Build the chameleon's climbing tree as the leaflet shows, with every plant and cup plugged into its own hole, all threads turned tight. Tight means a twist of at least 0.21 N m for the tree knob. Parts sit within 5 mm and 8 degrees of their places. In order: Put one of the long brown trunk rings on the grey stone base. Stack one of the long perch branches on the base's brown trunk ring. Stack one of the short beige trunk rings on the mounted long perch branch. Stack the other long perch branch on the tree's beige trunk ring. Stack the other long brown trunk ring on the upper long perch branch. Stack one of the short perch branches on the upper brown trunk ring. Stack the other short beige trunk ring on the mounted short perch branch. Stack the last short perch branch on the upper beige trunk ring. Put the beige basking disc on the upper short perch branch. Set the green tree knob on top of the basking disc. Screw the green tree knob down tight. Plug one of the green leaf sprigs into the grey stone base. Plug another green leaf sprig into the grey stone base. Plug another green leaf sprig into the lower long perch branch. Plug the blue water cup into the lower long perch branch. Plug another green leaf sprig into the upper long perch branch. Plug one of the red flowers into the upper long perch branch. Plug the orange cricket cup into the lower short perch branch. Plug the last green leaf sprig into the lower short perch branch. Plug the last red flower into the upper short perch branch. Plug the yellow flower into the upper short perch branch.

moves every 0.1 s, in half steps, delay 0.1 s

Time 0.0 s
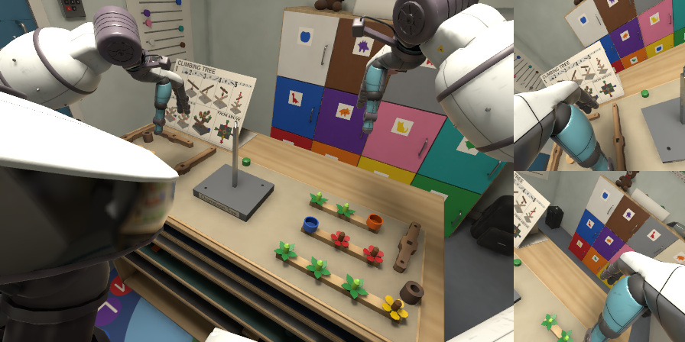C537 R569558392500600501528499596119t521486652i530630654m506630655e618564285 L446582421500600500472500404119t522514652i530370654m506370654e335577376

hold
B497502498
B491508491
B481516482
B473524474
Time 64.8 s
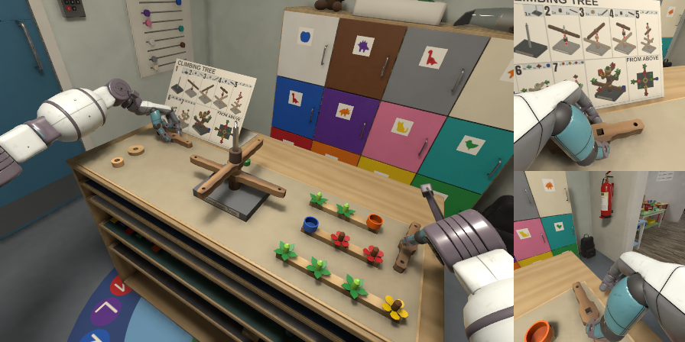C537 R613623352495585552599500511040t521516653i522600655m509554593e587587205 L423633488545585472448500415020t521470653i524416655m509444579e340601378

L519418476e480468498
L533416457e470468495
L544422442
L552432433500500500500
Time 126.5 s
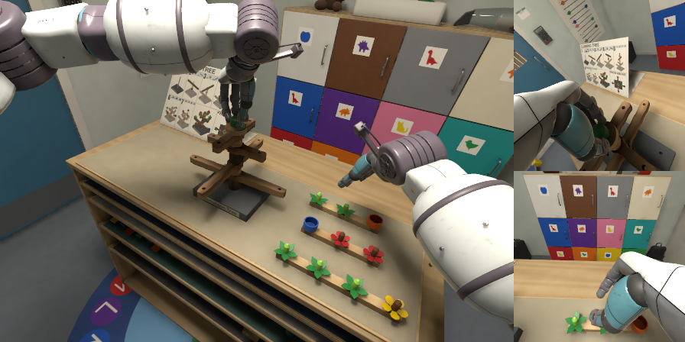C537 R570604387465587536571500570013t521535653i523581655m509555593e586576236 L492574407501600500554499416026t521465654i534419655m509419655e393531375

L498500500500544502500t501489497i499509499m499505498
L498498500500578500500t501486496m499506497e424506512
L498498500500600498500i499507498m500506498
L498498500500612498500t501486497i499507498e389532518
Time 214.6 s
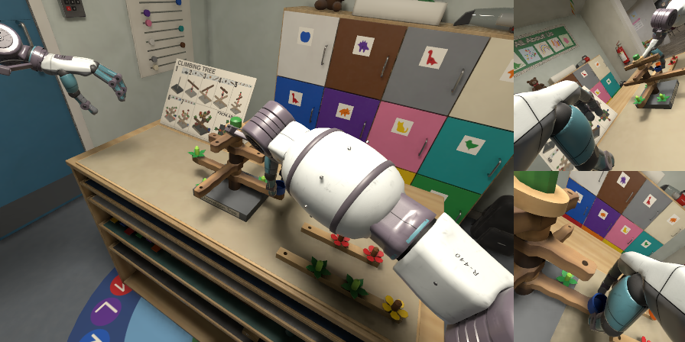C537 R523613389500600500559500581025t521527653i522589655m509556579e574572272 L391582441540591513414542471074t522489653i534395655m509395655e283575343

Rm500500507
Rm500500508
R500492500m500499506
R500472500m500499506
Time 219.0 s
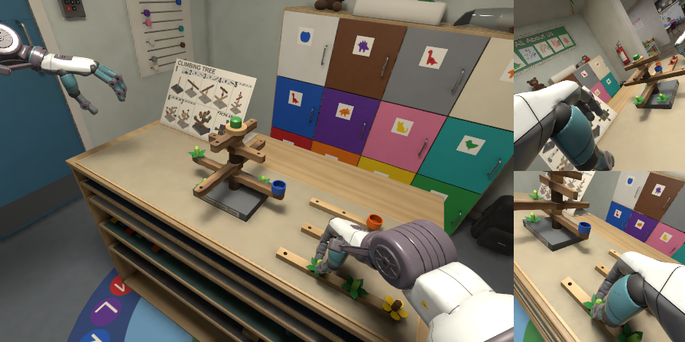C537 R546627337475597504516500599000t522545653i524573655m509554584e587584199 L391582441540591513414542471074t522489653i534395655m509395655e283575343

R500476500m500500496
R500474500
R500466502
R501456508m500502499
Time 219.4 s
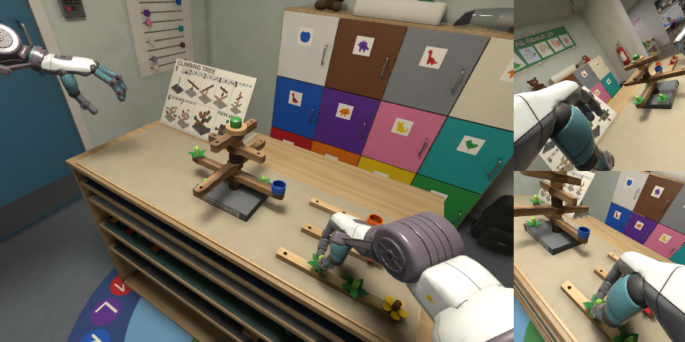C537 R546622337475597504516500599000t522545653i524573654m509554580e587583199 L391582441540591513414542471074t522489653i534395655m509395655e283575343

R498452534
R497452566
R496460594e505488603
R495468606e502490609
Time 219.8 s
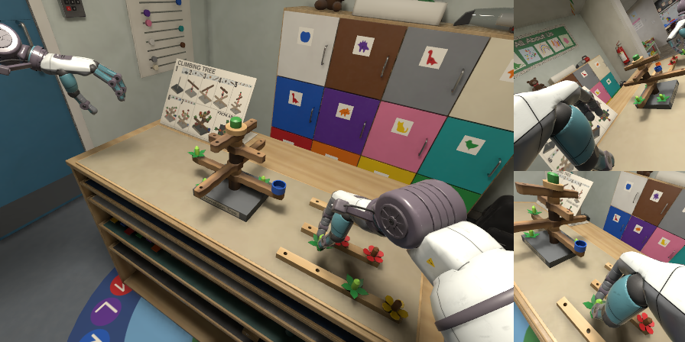C537 R545612346475597504516500599000t522545653i524573654m509556579e588581207 L391581440540591513414542471074t522489653i534395655m509395655e283575343

R494470608e496490614
R494472608e492492608
R492468608e486486607
R486472607e480488608
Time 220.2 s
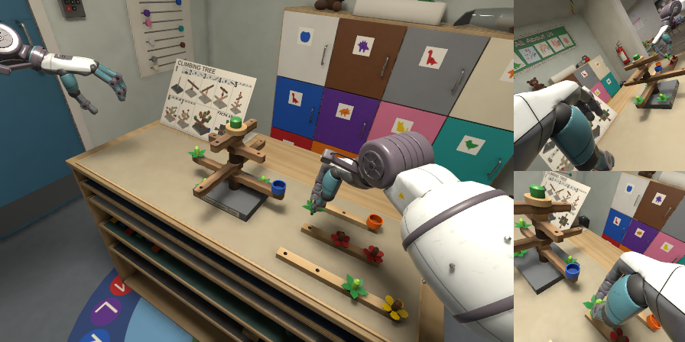C537 R544606369474597504516501599000t522545653i524573654m509556579e587579231 L391582441540591513414542471074t522489653i534395655m509395655e283575343

R480468607e474486608
R476468606502500498500e471482601
R471470603
R465472601
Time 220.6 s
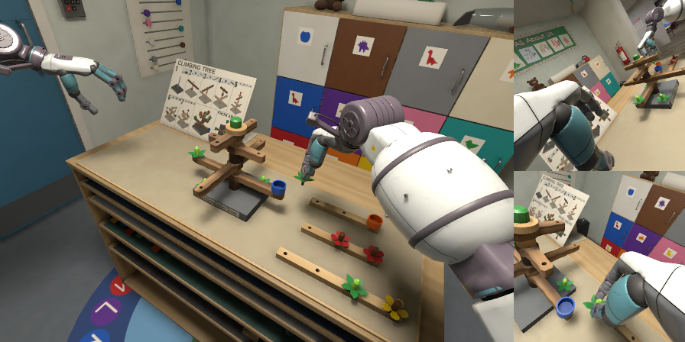C537 R540599391474597503516501599000t522545653i524573654m509556579e582576253 L391582441540591513414542471074t522489653i534395655m509395655e283575343

R457470598502500498500
R451470597
R447470595
R444470592
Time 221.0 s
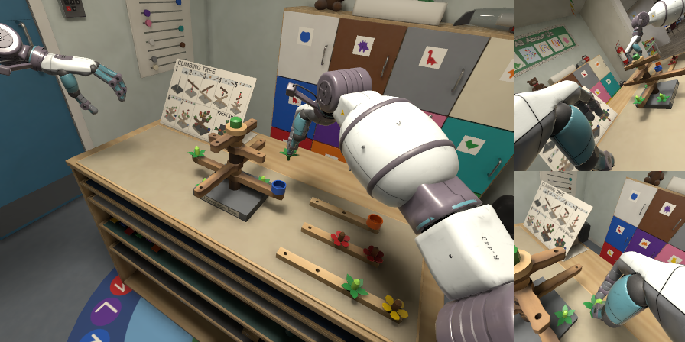C537 R531593411474597503515501599000t522545652i524573654m509556579e572572274 L391582441540591513414542471074t522489653i534395655m509395655e283575343

R442470590
R440472588e433470581
R442472586
R449478577502500498500
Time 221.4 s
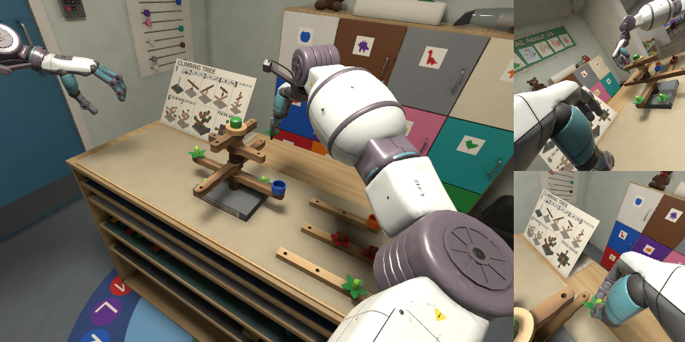C537 R518587430474597503515501599000t522545652i524573654m509556579e559567293 L391582441540591513414542471074t522489653i534395655m509395655e283575343

R466498553
R483518528
R497520510
R502508502
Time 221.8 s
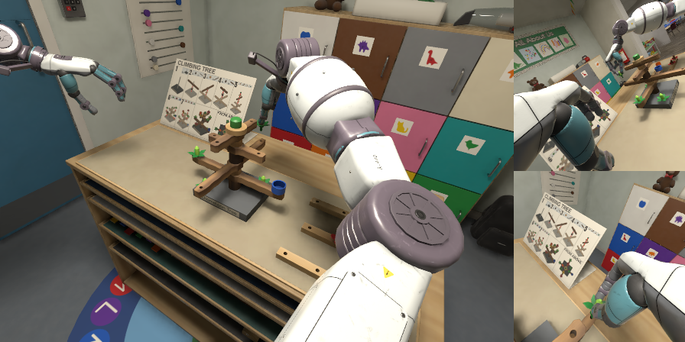C537 R512587440475597503515501599000t522545652i524573654m509556579e548564304 L391582441540591513414542471074t522489653i534395655m509395655e283575343

R502500500502500500500
hold
R500504500
R502518498504500500500
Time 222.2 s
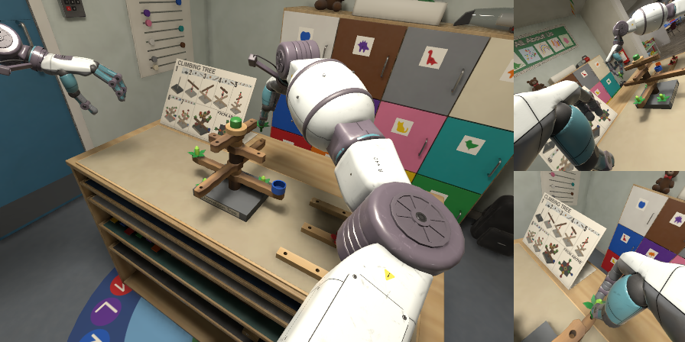C537 R512587440475597504515500599000t522545652i524573654m509556579e548565304 L391582441540591513414542471074t522489653i534395655m509395655e283575343

R504536496508500499500
R504544498
R502540498
R500528500
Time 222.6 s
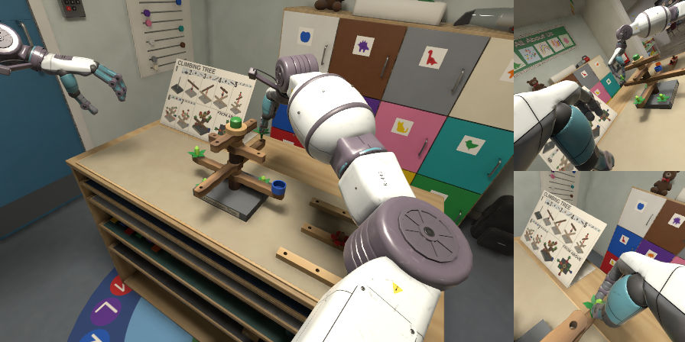C537 R513594440475597508515496599000t522545652i524573654m509556579e551569301 L391582441540591513414542471074t522489653i534395655m509395655e283575343

R498520500
hold
R500504500
hold
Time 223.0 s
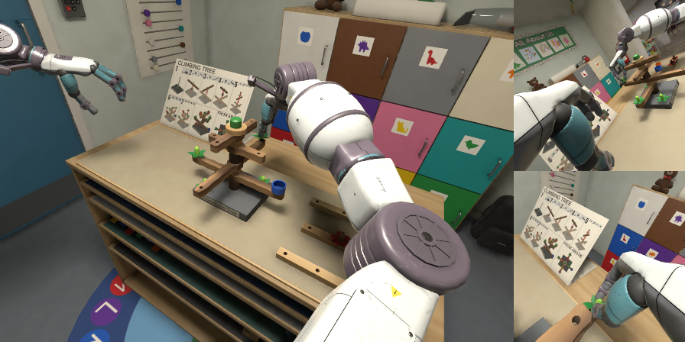C537 R512598440475597507515496599000t522545652i524573654m509556579e552571301 L391582441540591513414542471074t522489653i534395655m509395655e283575343

hold
R500504500
R500510500t501505499i501494498
R500512500t500502500i500498500
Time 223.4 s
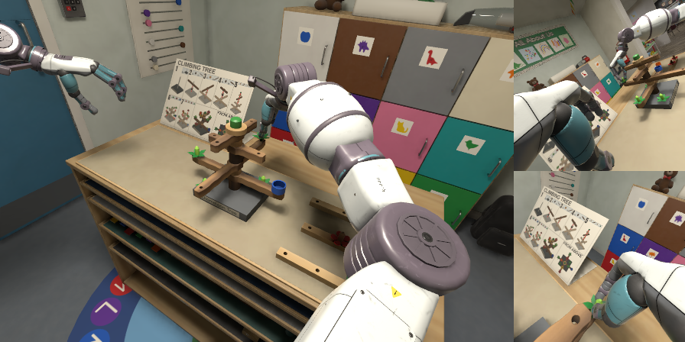C537 R513598440475597507515496599000t522545652i524573654m509556579e552572301 L391582441540591513414542471074t522489653i534395655m509395655e283575343

R500510500t500499500i500501500
hold
Ri500501500
Rt500499500i500501500
Rt500497500i499503500
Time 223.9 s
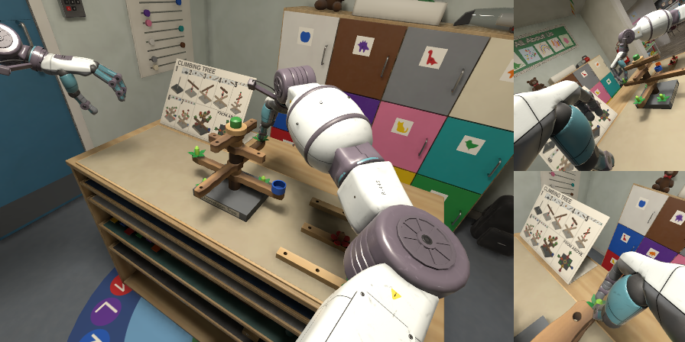C537 R512600440475597507515496599001t521544653i524574655m509556579e552573301 L391582441540591513414542471074t522489653i534395655m509395655e283575343

Rt500491500i499507500m500499503
Rt500490500m500499504
Rm500499509
Rm500500505
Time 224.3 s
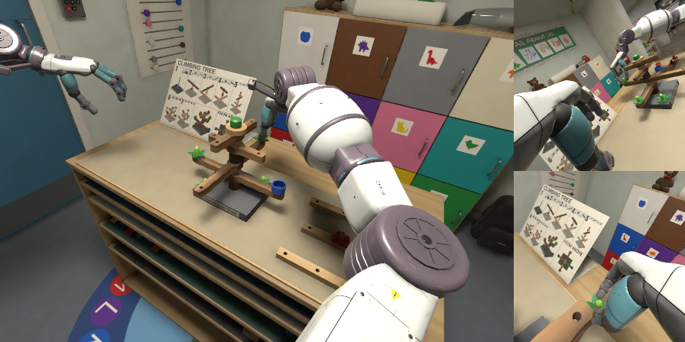C537 R512600440475597507515496599013t521535653i523581655m509555583e552573301 L391582441540591513414542471074t522489653i534395655m509395655e283575343

Rt500500501m500500503
Rm500500503
hold
R500502500t500501500
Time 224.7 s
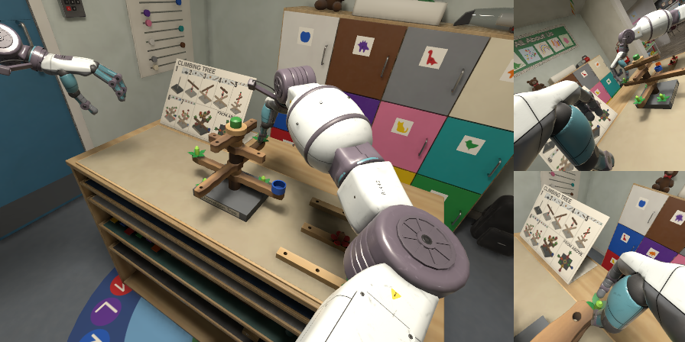C537 R513600440475597507515496599013t521534654i523582655m509555588e552573301 L391582441540591513414542471074t522489653i534395655m509395655e283575343

Rm500500503
hold
Rm500500503
hold
Rt500499500
hold
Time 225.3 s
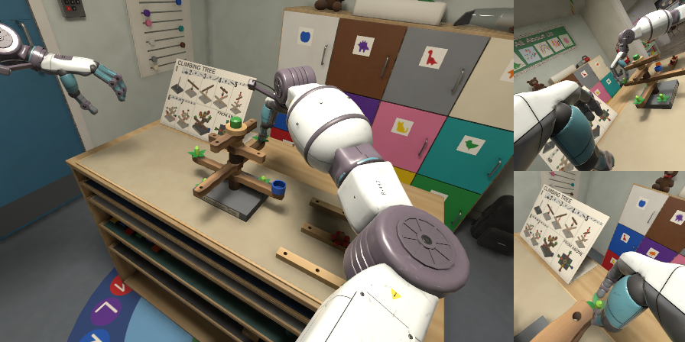C537 R513600440475597507515496599012t521535653i523582655m509554592e552573301 L391582441540591513414542471074t522489653i534395655m509395655e283575343

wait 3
R506476499
R515452494t500498500
R524440479498500496500t500499500
R533454457497500490500
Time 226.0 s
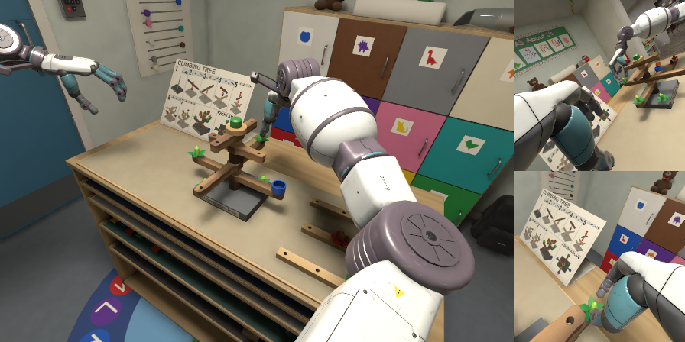C537 R515594439475597507515496599013t521534653i523582655m509554592e552570301 L391582441540591513414542471074t522489653i534395655m509395655e283575343

R541482434496500481500t500501500
R547514415494498477500
R549534405495498475500
R549536403495498473500
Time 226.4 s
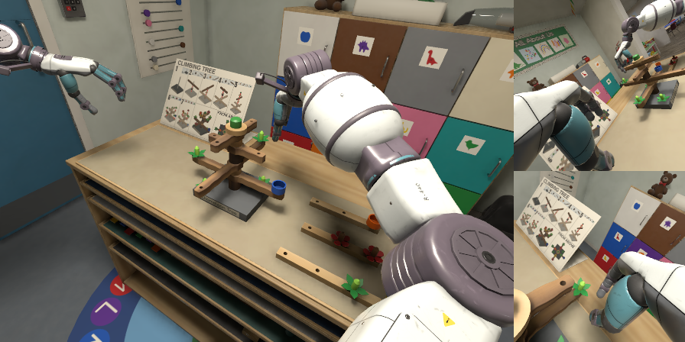C537 R524592424489599505514497599013t521535653i523582655m509554592e560566291 L391582441540591513414542471074t522489653i534395655m509395655e283575343

R547536402493498473500e551490421
R547534402493498473500
R547536404493498473500
R547540402493498471500
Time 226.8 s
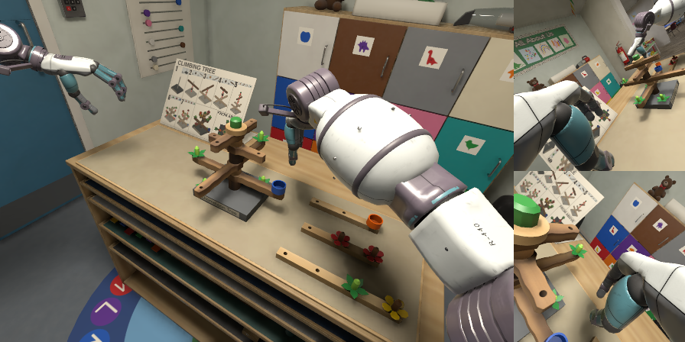C537 R534600404508600502512497599013t521535653i523582655m509554592e572565274 L391582441540591513414542471074t522489653i534395655m509395655e283575343

R547538404493498471500
R547536404493498473500
R547536404493498473500
R549536403493498473500
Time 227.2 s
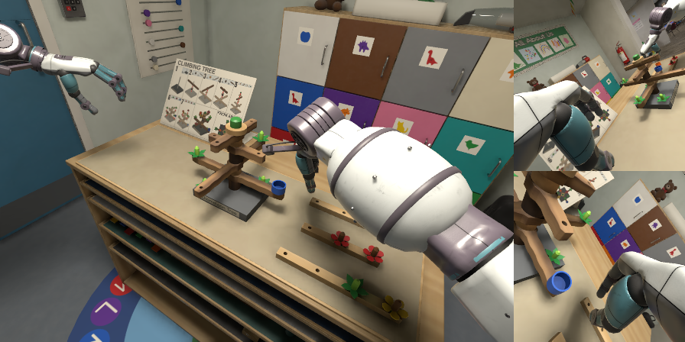C537 R545607384528596499511498599013t521535653i523582655m509554592e579566258 L391582441540591513414542471074t522489653i534395655m509395655e283575343

R546536406495498473500e523500422
R544534412495500475500
R534528431496500479500
R523520452496500485500
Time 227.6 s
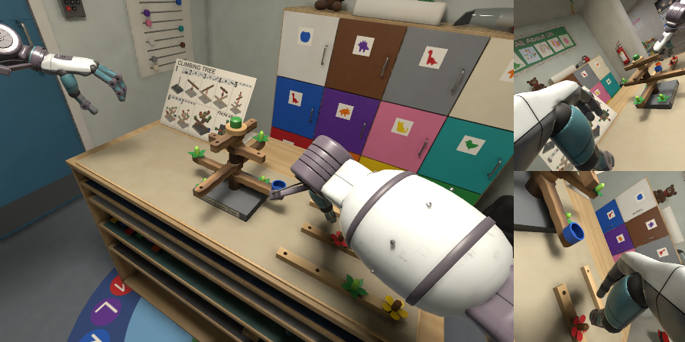C537 R555614365546589497510499600013t521535653i523582655m509554592e585567242 L391582441540591513414542471074t522489653i534395655m509395655e283575343

R511510475
R503504492
hold
hold
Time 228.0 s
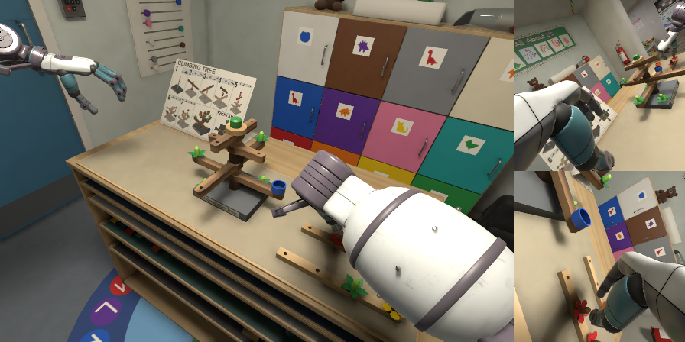C537 R558616360550587496509500600013t521535653i523582655m509554592e586568236 L391582441540591513414542471074t522489653i534395655m509395655e283575343

R508520499
R516536498
R520544498
R518534500t500502500i500499500
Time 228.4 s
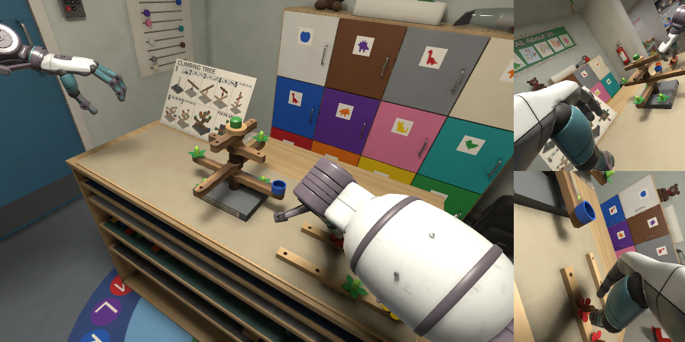C537 R560621360550587495509500600013t521535653i523582655m509554592e586570235 L391582441540591513414542471074t522489653i534395655m509395655e283575343

R516530500t500505500i500495500
R514526498
Rt500505500i501495500
R504506498t500504500i501495500
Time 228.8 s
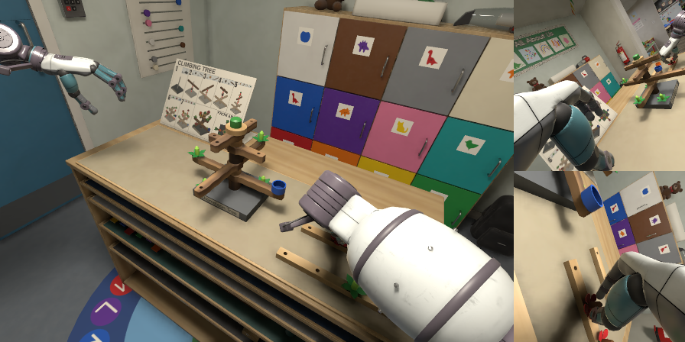C537 R563627359550587495510500600006t522539653i523577655m509554592e587573234 L391582441540591513414542471074t522489653i534395655m509395655e283575343

Rt500504500i501495500
Rt500504500i501495500
Rt500501500i500499500
Rt500504498i500496498m500500499
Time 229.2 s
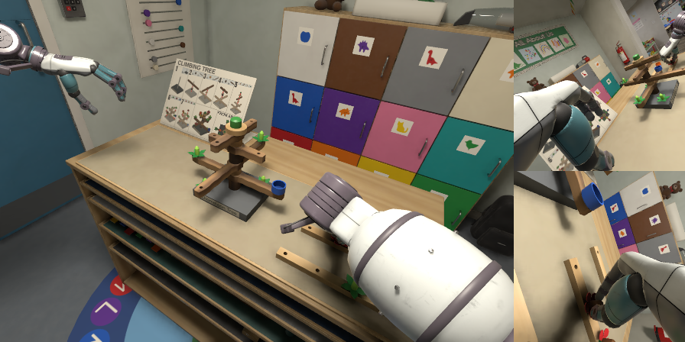C537 R563627359550587495510500600002t522542654i524574655m509554592e587573233 L391582441540591513414542471074t522489653i534395655m509395655e283575343

Rt501507497i501493497m500499496
Rt501509497i501491497
Rm500500496
Rm500500496
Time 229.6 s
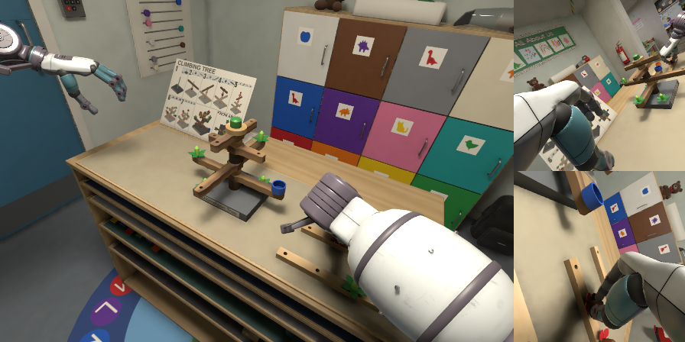C537 R563627359550587495509500600000t522543653i524572654m509554589e587573233 L391582441540591513414542471074t522489653i534395655m509395655e283575343

Rm500500496
Rm500500496
hold
Rm500500496
R500494500
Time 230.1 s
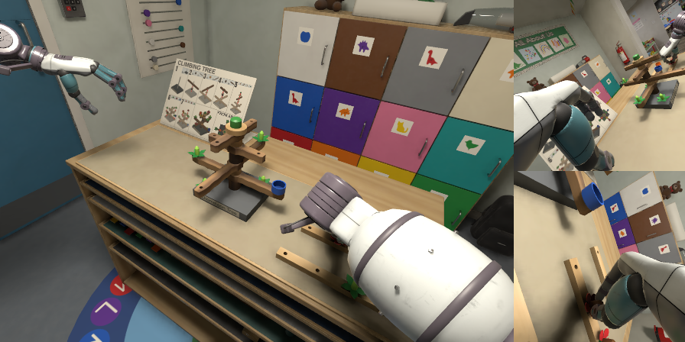C537 R563627359550587495509500600000t522544653i524572654m509554584e587573233 L391582441540591513414542471074t522489653i534395655m509395655e283575343

R500486500m500500496
R500478500
R500476500m500501498
R500470500
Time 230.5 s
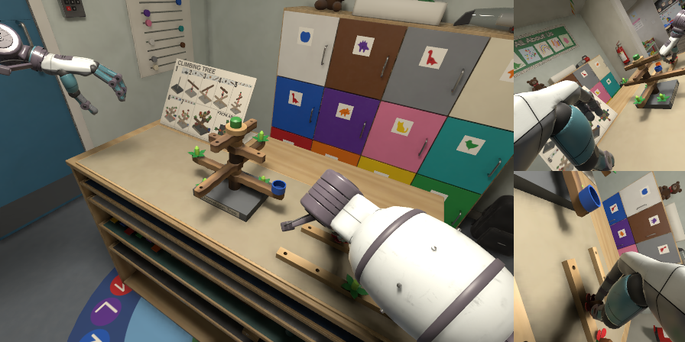C537 R563625359550587495509500600000t522544653i524572654m509554580e587572233 L391582441540591513414542471074t522489653i534395655m509395655e283575343

R500462500
R483452504500496500500e497476506
R455446509500492500500e494470521
R426444514500490500500e492468533
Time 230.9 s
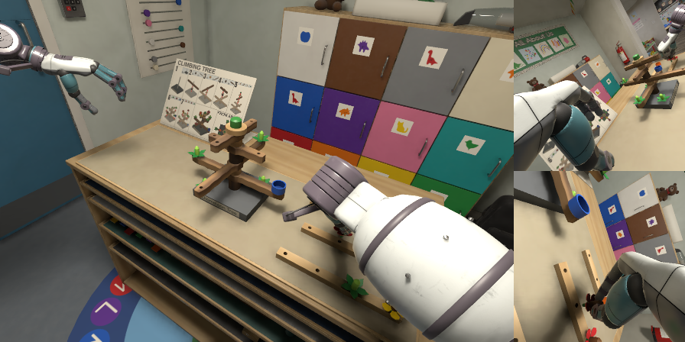C537 R562617360550587496508500600000t522544652i524572654m509555579e586569234 L391582441540591513414542471074t522489653i534395655m509395655e283575343

R408452516498488500500e489470547
R402454517500486500500
R402456517500484500500
R402456517500486500500
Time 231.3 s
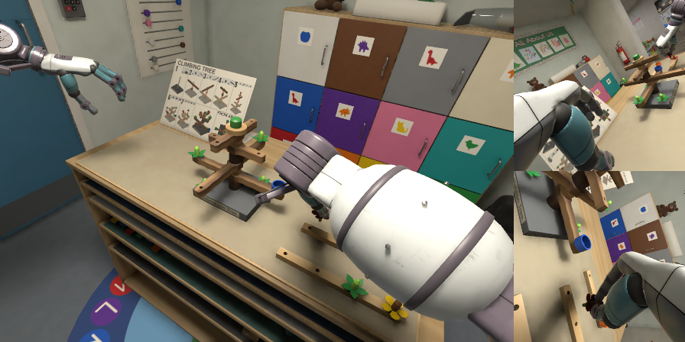C537 R545607363550587500500500600000t522544652i524572654m509555579e584563242 L391582441540591513414542471074t522489653i534395655m509395655e283575343

R400456517498486500500
R400456517500486500500e473464561
R402456517500484500500e472460557
R402456517500484502500
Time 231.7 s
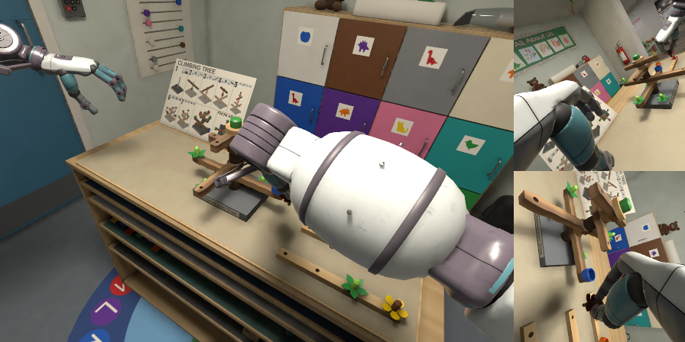C537 R524597367550586506489500599000t522544652i524572654m509555579e579557255 L391582441540591513414542471074t522489653i534395655m509395655e283575343

R402458517500484502500
R402458517500486500500
R401456519500486500500
R399460519500484502500
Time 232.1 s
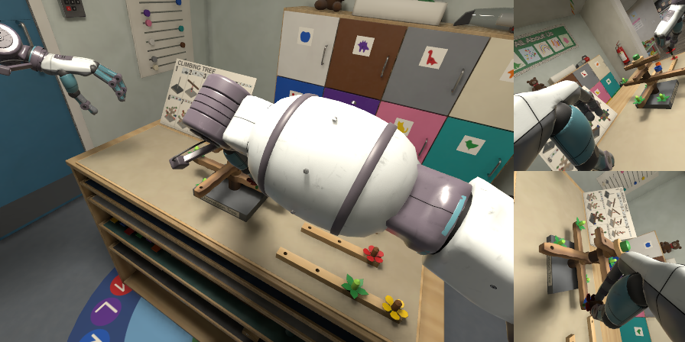C537 R503588370549586511478500598000t522544652i524572654m509555579e572550268 L391582441540591513414542471074t522489653i534395655m509395655e283575343

R397468519500484502500e453466559
R400484517500486500500
R406502516500486500500
R426520512500488500500
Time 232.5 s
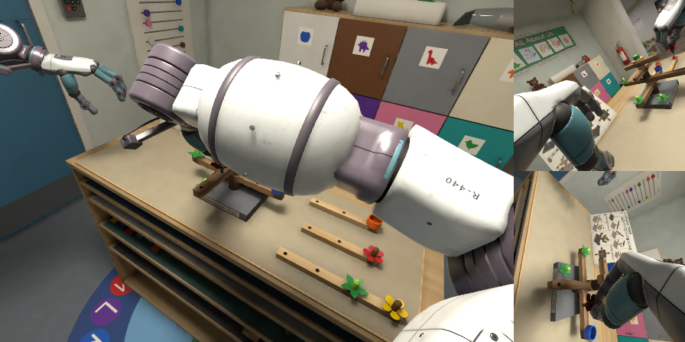C537 R482582374547587516468500595000t522544652i524572654m509555579e562543281 L391582441540591513414542471074t522489653i534395655m509395655e283575343

R459532508
R486528502
R498514500502498502500
hold
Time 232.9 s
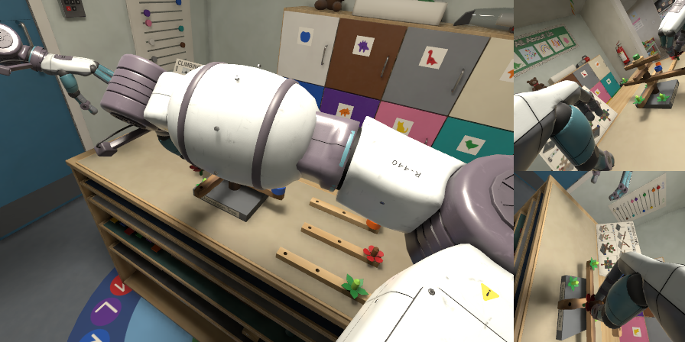C537 R471587376547586518463500593000t522544652i524572654m509555579e557544288 L391582441540591513414542471074t522489653i534395655m509395655e283575343

R500500500
hold
R500510500
R498528500504500500500
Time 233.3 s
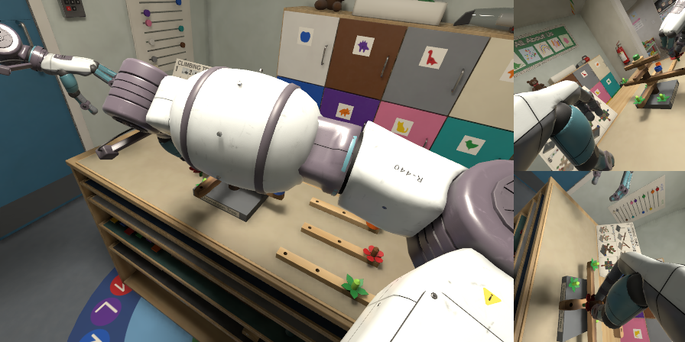C537 R471587376546587519462500593000t522544652i524572654m509555579e558545288 L391582441540591513414542471074t522489653i534395655m509395655e283575343

R498542500506500501500
R500544500
R500536500
R500526500
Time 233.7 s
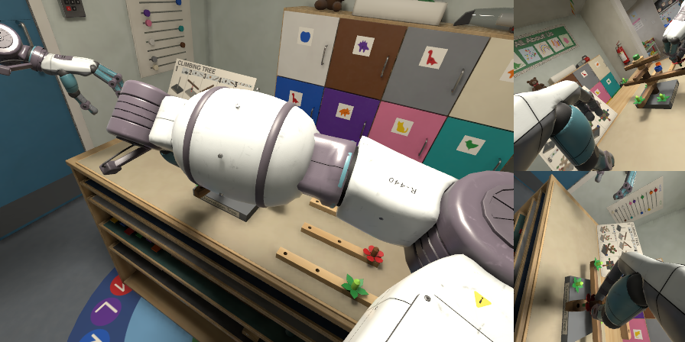C537 R471594376546586521462497593000t522544652i524572654m509555579e559549288 L391582441540591513414542471074t522489653i534395655m509395655e283575343

R498514500
hold
R500502500
hold
